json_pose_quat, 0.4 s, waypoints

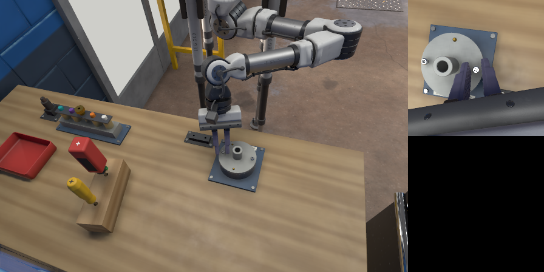R 680 16 71, 46 8 -89, 18 -98 0, 18. Base. Camera 1073 80 681, -57 -16 -80, -14 99 -10
{"arm": {"position": [0.680, 0.016, 0.071], "rotation": [0.021, -0.967, -0.086, -0.238], "gripper": 0.018}, "base": [0.000, 0.000, 0.000]}

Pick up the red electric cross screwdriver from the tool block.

{"arm": {"position": [0.689, -0.013, 0.207], "rotation": [0.012, -0.983, -0.069, -0.172], "gripper": 0.058}}
